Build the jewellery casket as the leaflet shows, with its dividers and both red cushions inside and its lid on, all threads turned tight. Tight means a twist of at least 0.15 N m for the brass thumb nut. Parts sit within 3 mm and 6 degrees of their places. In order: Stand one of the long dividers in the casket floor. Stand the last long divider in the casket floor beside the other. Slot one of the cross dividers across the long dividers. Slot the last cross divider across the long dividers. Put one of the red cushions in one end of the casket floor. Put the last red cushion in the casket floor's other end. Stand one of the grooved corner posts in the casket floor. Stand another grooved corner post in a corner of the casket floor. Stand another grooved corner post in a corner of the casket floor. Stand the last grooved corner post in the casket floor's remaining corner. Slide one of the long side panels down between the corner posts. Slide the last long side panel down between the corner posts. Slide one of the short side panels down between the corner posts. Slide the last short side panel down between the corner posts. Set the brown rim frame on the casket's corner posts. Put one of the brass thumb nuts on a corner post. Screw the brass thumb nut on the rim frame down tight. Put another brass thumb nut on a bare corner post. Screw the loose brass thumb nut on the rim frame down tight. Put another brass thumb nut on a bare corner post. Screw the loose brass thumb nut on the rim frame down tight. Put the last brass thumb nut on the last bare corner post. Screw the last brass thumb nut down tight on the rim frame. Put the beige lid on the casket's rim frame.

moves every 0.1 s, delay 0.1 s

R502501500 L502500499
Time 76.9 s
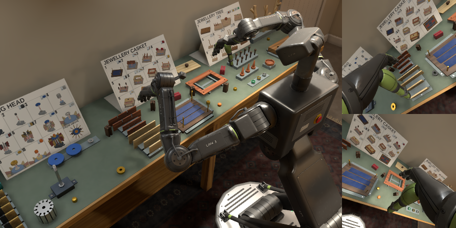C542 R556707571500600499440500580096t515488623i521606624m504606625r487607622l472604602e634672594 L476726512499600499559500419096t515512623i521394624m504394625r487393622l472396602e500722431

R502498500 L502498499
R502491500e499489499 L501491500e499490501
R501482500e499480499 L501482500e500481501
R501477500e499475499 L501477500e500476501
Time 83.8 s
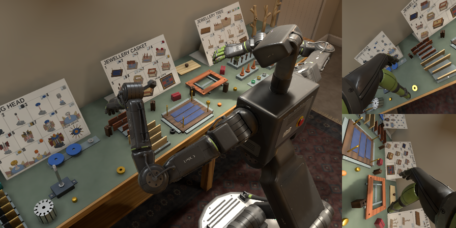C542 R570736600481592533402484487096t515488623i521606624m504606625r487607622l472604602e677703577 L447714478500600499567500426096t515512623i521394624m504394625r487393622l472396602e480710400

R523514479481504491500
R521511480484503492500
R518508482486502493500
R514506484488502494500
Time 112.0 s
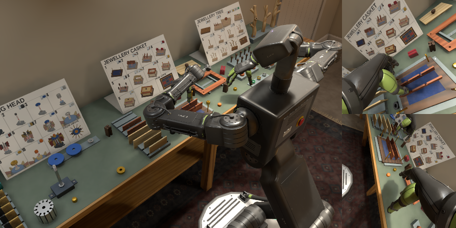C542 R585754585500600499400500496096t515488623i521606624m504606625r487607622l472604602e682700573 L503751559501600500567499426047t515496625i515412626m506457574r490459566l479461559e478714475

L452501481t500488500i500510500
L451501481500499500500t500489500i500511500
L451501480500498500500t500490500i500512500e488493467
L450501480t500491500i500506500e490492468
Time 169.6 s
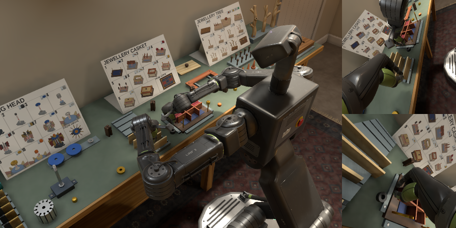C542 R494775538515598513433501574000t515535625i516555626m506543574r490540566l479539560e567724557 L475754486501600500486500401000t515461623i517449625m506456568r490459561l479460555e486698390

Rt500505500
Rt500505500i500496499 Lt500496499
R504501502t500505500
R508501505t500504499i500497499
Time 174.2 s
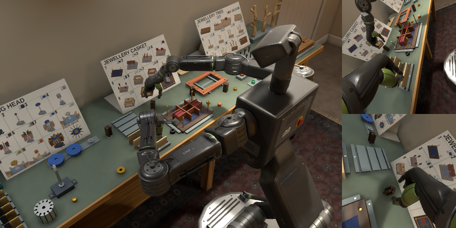C542 R470763571500600500400500508032t515514624i515579626m506543574r490540566l478539559e570711566 L480754492500600499486499401000t515461624i517449625m506456568r490459561l479460555e483699394

hold
hold
L502500501
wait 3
R501505499t500505501i500495500
R501510498
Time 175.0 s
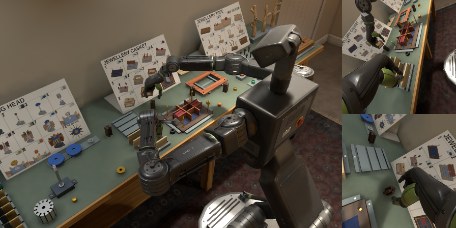C542 R470764571500600500400500508030t515515624i515578626m506543574r490540566l478539559e570711565 L480753492500600499486499401000t515461624i517449625m506456568r490459561l479460555e483699394

R501515498500499500500t500505500i500494500
R501517499t500505500i500493500
R501517498t500505500i500494500
R501515499t500505500i500493500
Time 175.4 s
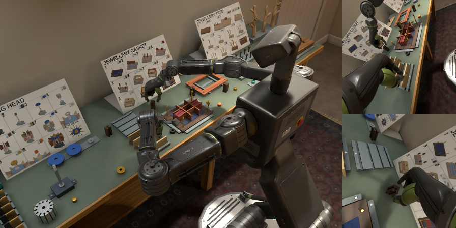C542 R469770570500600499400500507020t515522625i515570626m506543574r490540566l478539559e569715563 L480753492500600499486499401000t515461624i517449625m506456568r490459561l479460555e483699394

R501512500t500505500i500493500
R502509500t500506500i500493500
R502505500t500506500i501493500
Rt500506500i501493500
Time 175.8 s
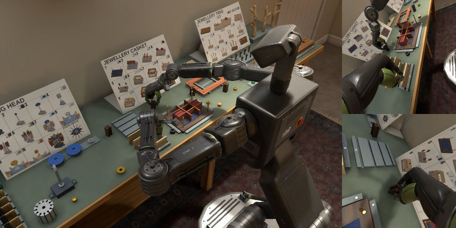C542 R469774570500600499400500507011t515528625i515564626m506543574r490540566l478539559e568717562 L480753492500600499486499401000t515461624i517449625m506456568r490459561l479460555e483699394

Rt500504499i501494498m500500499
Rt500508497i501490496m500500497r500501498l501500498
R501501500t501512496i502487495r500500497
R501499500m500500497r500500497l501500497
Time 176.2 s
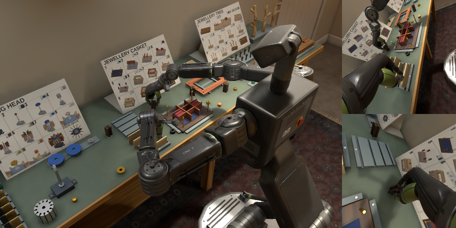C542 R469774570500600500400500507010t515528625i515561625m506543572r490540564l479539558e568717562 L480753492500600499486499401000t515461624i517449625m506456568r490459561l479460555e483699394

R501490499i502489497m500500497r500500497
R501480499m500500497r500500497l501500498
R502468500m500500497r500500497l500500498
R502460500
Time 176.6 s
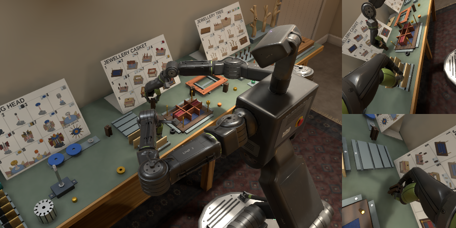C542 R469766570500600500400500507009t515528624i516562626m506544569r490540561l479539555e569713564 L480754492500600499486499401000t515461624i517449625m506456568r490459561l479460555e483699394

R501453500m500500497r500501497l500500498e500469507
R504453500500501500500e502467508
R515461503500507500500t502512497m500500497r500501498l500501498
R528473505499513500500
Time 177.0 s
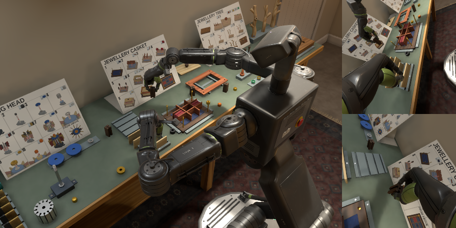C542 R471747570500600500401500511009t515528624i516562626m507544566r490541558l479540553e572702570 L480753492500600500486500401000t515461624i517449625m506456568r490459561l479460555e483699394

R540488510499516500500m500501498r499501498
R545496511499517500500
R547501511500517500500m500501498r500501499l500501499
R547502510500517500500e536493521
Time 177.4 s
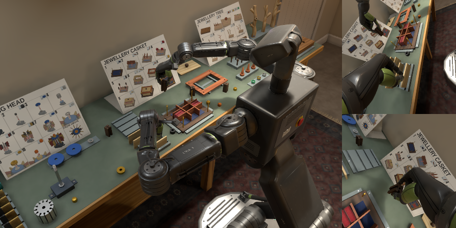C542 R489744575499600500407499536010t515528624i516562626m507545563r490542556l478541552e588699583 L480753492500600499486499401000t515461624i517449625m506456568r490459561l479460555e483699394

R547501510499517499500r500502499l500501499
R548501511499518499500
R548501512499518499500
R546503511499517499500
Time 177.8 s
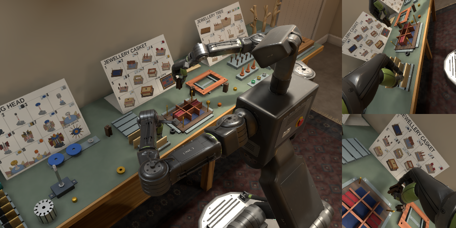C542 R512744581499600499421500561010t515528624i516562626m507545562r490543556l478542551e604698590 L480753492500600499486499401000t515461624i517449625m506456568r490459561l479460555e483699394

R539506509499515500500
R531511507500513499500e520500505
R518515505500509499500
R507515502500505499500
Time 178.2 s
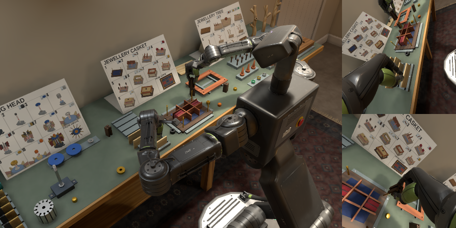C542 R522748583499600499432500573010t515528624i516562626m507545562r490543556l478542551e613699592 L481753492500600499486499401000t515461624i517449625m506456568r490459561l479460555e483700394

R502510500
hold
R501501500500500500500
hold
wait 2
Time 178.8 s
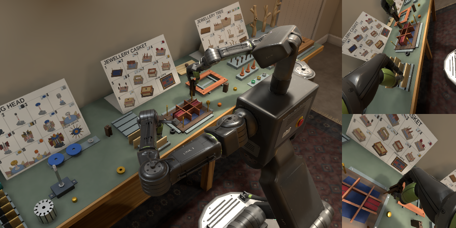C542 R522750584500600499433500574010t515528624i516562626m507545562r490543556l478542551e612700592 L480753492500600499486499401000t515461624i517449625m506456568r490459561l479460555e483700394

hold
R501501500
R500502501502500499500
R499504501
R500504501
R501504501
R502504500
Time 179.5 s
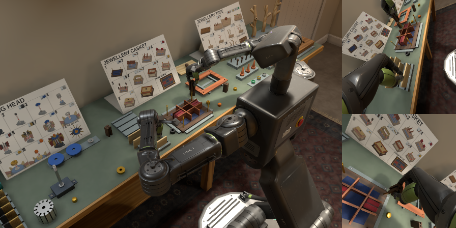C542 R522751584501600501433500574010t515528624i516562626m507545562r490543556l478542551e611701592 L480754492500600499486499401000t515461624i517449625m506456568r490459561l479460555e483700394

R502505500
R502505500500499500500
R501505500
R501505500
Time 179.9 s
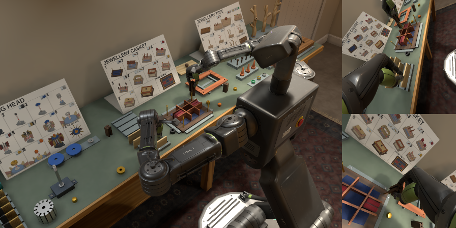C542 R522753584501600501433500574010t515528624i516562626m507545562r490543556l478542551e611702592 L480753492500600499486499401000t515461624i517449625m506456568r490459561l479460555e483700394

R501504500
hold
hold
hold
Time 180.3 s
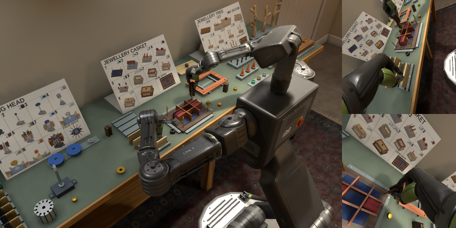C542 R522754584501600501433500574010t515528624i516562626m507545562r490543556l478542551e611702592 L480753492500600499486499401000t515461624i517449625m506456568r490459561l479460555e483700394

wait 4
R502509500
R502518500501500500500
R502525501
R501527501e497510498
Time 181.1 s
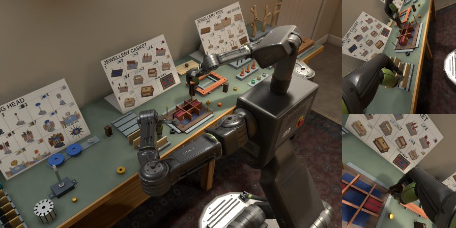C542 R522762584501600502432499574010t516528624i516562626m507545562r490543556l478542551e611706591 L480753492500600499486499401000t515461624i517449625m506456568r490459561l479460555e483700394

R502525501e497508498
R502521501
R502517501
R502512501
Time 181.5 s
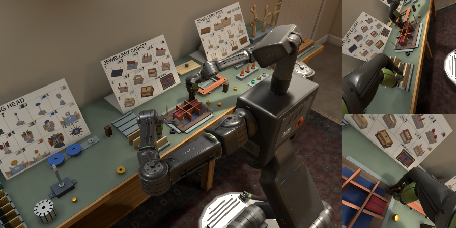C542 R522769584501600502432499574010t516528624i516561626m507545562r490543556l478542551e611710591 L480754492500600499486499401000t515461624i517449625m506456568r490459561l479460555e483699394

R501506501
hold
hold
L501501500
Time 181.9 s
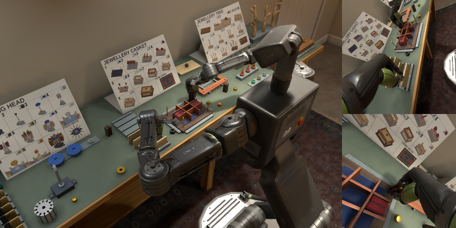C542 R522770584501600502432499574010t516528624i516561626m507545562r490543556l478542551e611710590 L480753492500600499486499401000t515461624i517449625m506456568r490459561l479460555e483699394

hold
hold
hold
R501501500
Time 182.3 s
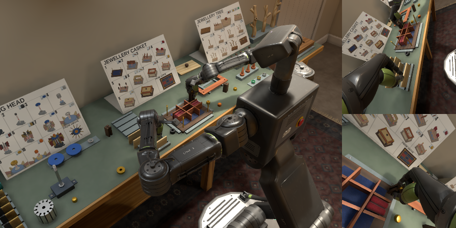C542 R522770584501600502432499574010t516528624i516561626m507545562r490543556l478542551e611710590 L480754492500600499486499401000t515461624i517449625m506456568r490459561l479460555e483699394

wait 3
Rt500507498i500493498
Rt500501500i500499500
Rt500498500i500502500
Rt500497500i500504500
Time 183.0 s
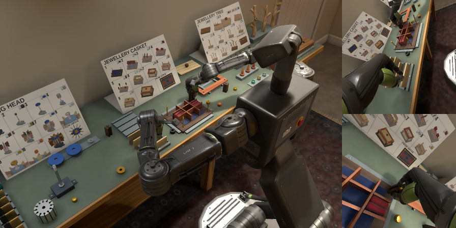C542 R522770584501600502433499574012t516526625i516562626m507545562r490543556l478542551e611710590 L480754492500600499486499401000t515461624i517449625m506456568r490459561l479460555e483699394

Rt500494500i500509500m500500502r500499501l500499501
Rt499495500r500499502
Rt499499500i500504500m500499507r500498506l500499504
Rt499502500m500500506r500499504
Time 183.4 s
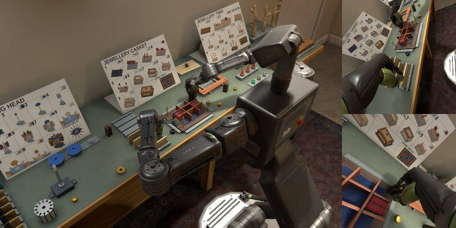C542 R522771585501600502433499574021t516521625i516570626m507544565r490542558l478540552e611710590 L480754492500600499486499401000t515461624i517449625m506456568r490459561l479460555e483699394

Rm500500506r500498506l501499506
Rm500500505r500499505
Rm500499504l501499504
hold
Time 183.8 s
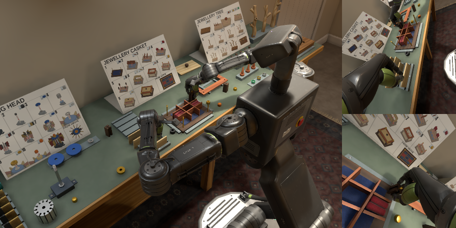C542 R522771584501600502433499574019t515523625i516570626m507544573r490540565l479539559e611710590 L480754492500600499486499401000t515461624i517449625m506456568r490459561l479460555e483699394

Rr500500501
R501497500 L498501502t500498499i500501499
R502488500 L490502506t500507501i499491502m500500502r500500501l500500501
R502478500500498500500 L482503510500498500500t500520501i499482501m500500505r500501503l500501503
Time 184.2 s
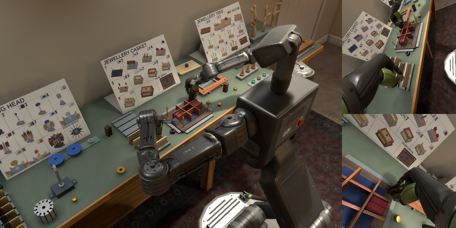C542 R522768584501600502433499574018t515523625i516570626m507543574r490540566l479539559e611709591 L478754493500600499486499401000t515462624i517447626m506456569r490459561l479460555e482700396

R501466500500493500500 L475503513500492500500t500525501i498473501m500500505r500501505l500502503
R507463500500488500500 L471503515500486500500t500519500i499480500m500500502r500501503l500501503
R522469500500484500500 L468504517500483501500i499487499m500500502r500500502
R537480500500483500500e544485505 L467504518500482501500t500503500m500500501
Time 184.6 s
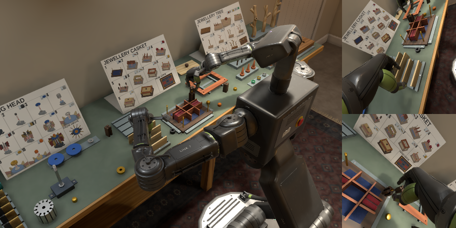C542 R526754584501600502421499562018t515523625i516570626m507543574r490540566l479539559e619702593 L465755499501600499504499400032t515486624i516422627m506456573r490460565l478461559e478702402

R546491500499483500500e554490502 L467504518501482501500
R551498500499483500500e558495497 L466504518501482501500
R553502500499483500500e560497492 L465505518500482500500t501499500i500501500
R552502500499483500500e561495488 L465504518500482501500
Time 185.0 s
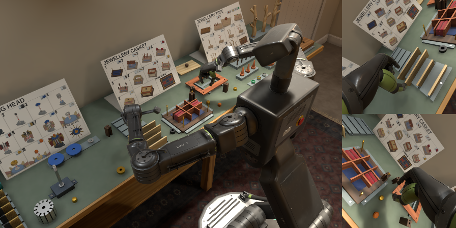C542 R546752585500600502408500540018t515523625i516570626m507543574r490540566l479539559e644700592 L450757507501600500530499405034t515487625i515420626m506456574r490460566l478461559e474705411

R552501500499483500500 L466504518500482501500t500499500e491505526
R552500499499484500500 L465503518500482501500
R552500500500484500500 L465503518500483501500
R550503500500484499500 L465505518500482501500
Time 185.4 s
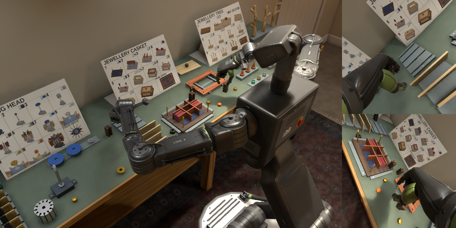C542 R569751585500600501401499516018t515523625i516570626m507543574r490540566l479539559e669698583 L435758515501600500554499416032t515486625i515421626m506456574r490460566l478461559e471707422

R544502500499485499500 L465504518500482501500
R535503500499488499500 L467504517500483501500
R524506500499493499500 L470504515500485501500
R513508500500496500500 L476505512500488501500
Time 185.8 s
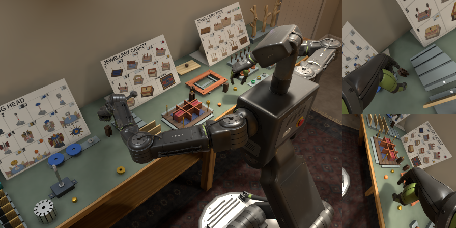C542 R584753585500600500400500498018t515523625i516570626m507543574r490540566l479539559e682698573 L419760523501600500575499434032t515486625i515421626m506456574r490460566l478461559e469709436

R506505500 L485508507500492501500
R502502499 L493509503500495501500
L498506500
L500502499
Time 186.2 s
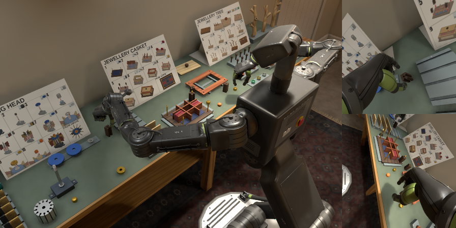C542 R585754585500600501400500497018t515523625i516570626m507543574r490540566l479539559e683698572 L416763524501600500579499439032t515486625i515421626m506456574r490460566l478461559e469711441

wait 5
R500501499 L500500499
hold
hold
L499505498t500497500i500504500
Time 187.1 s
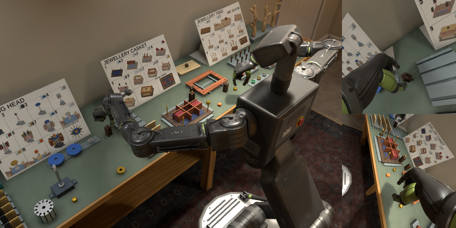C542 R585754585500600501400500497018t515523625i516570626m507543574r490540566l479539559e682698572 L416763524500600500579500439032t515486625i515421626m506456574r490460566l478461559e469711441

L499510498501499500500t500495500i500505500
R500501499 L500514498i500506500
L500515498t500495500i500506500
L500515498t500496500i500506500
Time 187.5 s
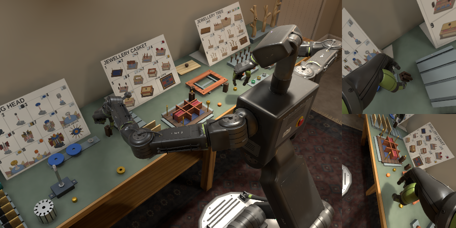C542 R585754585500600501400500497018t515523625i516570626m507543574r490540566l479539559e682698572 L415768524501600500580500439024t515481625i515427626m506456574r490460566l478461559e469713441

L500514499t500496500i500507500
L501511499t500495500i500507500
L501508499t500495500i500507500
Lt500495500i500507500
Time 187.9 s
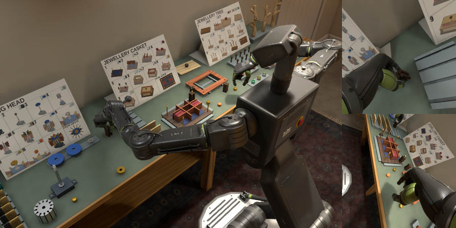C542 R585754585500600501400500497018t515523625i516570626m507543574r490540566l479539559e682698572 L415773523500600500580500439014t515475625i516435626m506456574r490460566l478461559e470715441

L500502499t500495500i500507500
Lt500499499i500504499
Lt500495499i501507498m500500499
Lt501490497i502510496m500500497r500500497l501499498
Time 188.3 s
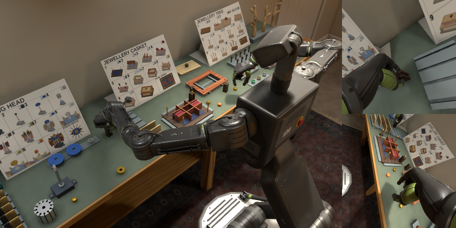C542 R585754585500600501400500497018t515523625i516570626m507543574r490540566l479539559e682698572 L415773523500600500580500439012t515475625i515439626m506456574r490460566l478461559e470715441

L501499500t501486497i502512496
L501490500i502511496m500500497r500500497l501499497
L500479499t501486497m500500497r500500497e498486496
L500467499t501487497m500500497r500500497l500500498
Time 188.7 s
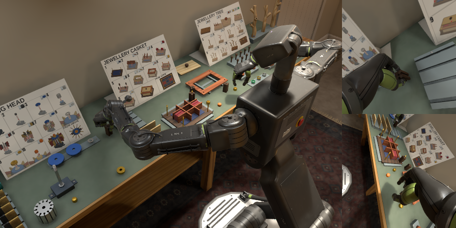C542 R585754585500600501400500497018t515523625i516570626m507543574r490540566l479539559e682698572 L415769524500600501580500439010t515473624i516440626m506456570r490460562l479460556e469713441

L501459499i501512496m500500497r500500497l500500498
L506454502500501500500
L513454505500502500500m500500497r500499497l500499498
L527466510500503500500
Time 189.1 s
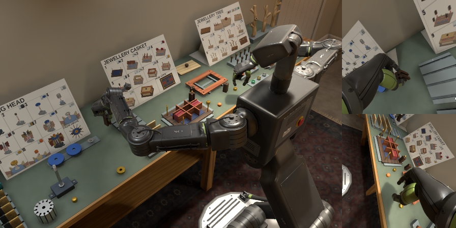C542 R585754585500600501400500497018t515523625i516570626m507543574r490540566l479539559e682698572 L419748525500600501578500438010t515473624i515440625m506456567r490459559l479460553e468706439

L540480515500504500500
L547491519499504500500m500500497r500499498l500499498
L549497520499503500500e500497508
L549501519500503500500e500497510
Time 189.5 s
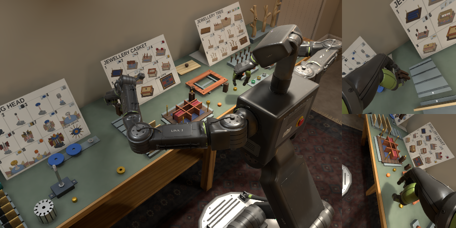C542 R585754585500600501400500497018t515523625i516570626m507543574r490540566l479539559e682698572 L436744532500600500576500434010t515473624i515440625m506456564r490458557l478458552e468704441

L549501519500503500500m500499499r499499499e500497513
L550501519500503500500
L549501519500503500500
L549500519500504499500
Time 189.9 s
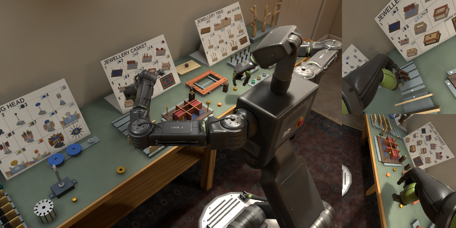C542 R585754585500600501400500497018t515523625i516570626m507543574r490540566l479539559e682699572 L460744542499600500572501431011t515473624i515440625m506455563r490458556l478458551e468704447

L549501519499504499500
L549501519500503500500
L548501519500503500500e507498531
L542504516500503499500e507498527
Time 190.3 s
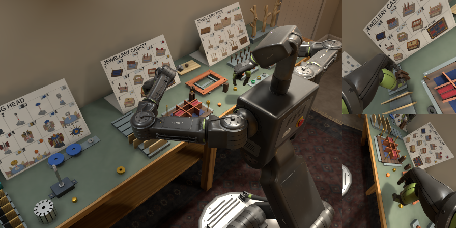C542 R585754585500600500400500497018t515523625i516570626m507543574r490540566l479539559e682698572 L478744550499600500569501428011t515473624i515440625m506455563r490458556l478458551e471705459

L534507513500503500500
L520513506
L508514501500501500500
L501510499
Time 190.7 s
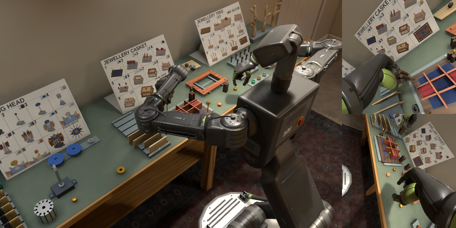C542 R585754585500600500400500497018t515523625i516570626m507543574r490540566l479539559e682698572 L488748554499600500567501426011t515473624i515440625m506455563r490458556l478458551e473707466

hold
hold
hold
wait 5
L499501498
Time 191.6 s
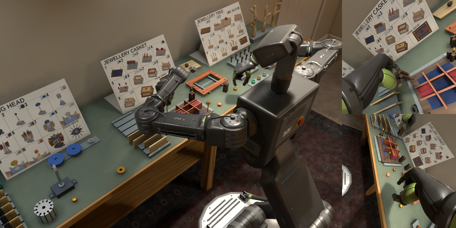C542 R585754585500600501400500497018t515523625i516570626m507543574r490540566l479539559e682698572 L488749554499600500567500426011t515473624i515440625m506455563r490458556l478458551e473707466

hold
hold
hold
L499500499500499499500
L496501499499496498500
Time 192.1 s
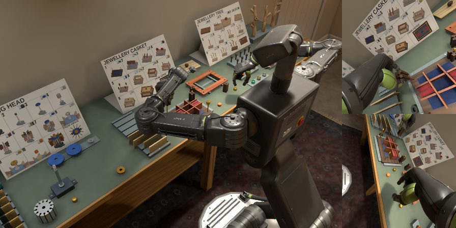C542 R585754585500600501400500497018t515523625i516570626m507543574r490540566l479539559e682698572 L487749554500600499568500427011t515473624i515440625m506455563r490458556l478458551e473707465

L496502499499496498500
L498503500
L499503499500499499500
L500504499
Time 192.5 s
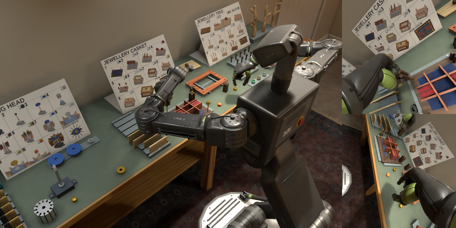C542 R585754585500600500400500497018t515523625i516570626m507543574r490540566l479539559e682698572 L487750554502600498570498429011t515473624i515440625m506455563r490458556l478458551e473708466

L500504498
L500505499
L500506499
L500506499
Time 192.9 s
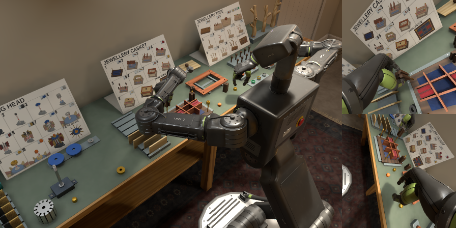C542 R585754585500600501400500497018t515523625i516570626m507543574r490540566l479539559e682698572 L487752554502600498570498429011t515473624i515440625m506455563r490458556l478458551e473709466

L500504498
hold
hold
hold
hold
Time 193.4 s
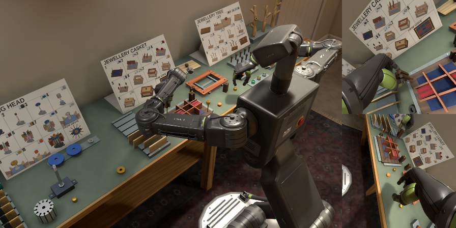C542 R585754585500600501400500497018t515523625i516570626m507543574r490540566l479539559e682698572 L487753554502600498570497429011t515473624i515440625m506455563r490458556l478458551e473709466

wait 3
L499509499
L499517499
L500524498
L500526498500500501500
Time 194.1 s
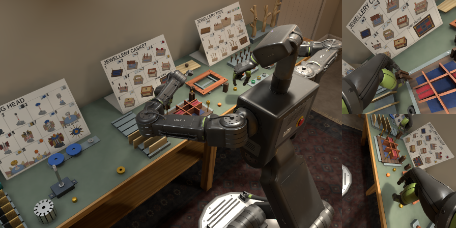C542 R585754585500600501400500497018t515523625i516570626m507543574r490540566l479539559e682698572 L486759554502600498570497429011t515473625i515440625m506455563r490458556l478458551e474713466

L500525498e502507501
L499522498
L499516498
R500501498500500499500 L499512498
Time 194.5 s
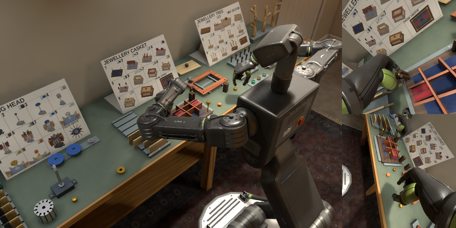C542 R585754585500600500400500497018t515523625i516570626m507543574r490540566l479539559e682698573 L486768554501600498570498429011t516473625i515440625m506455563r490458556l478458551e474716466

hold
R500500499500500500500
hold
hold
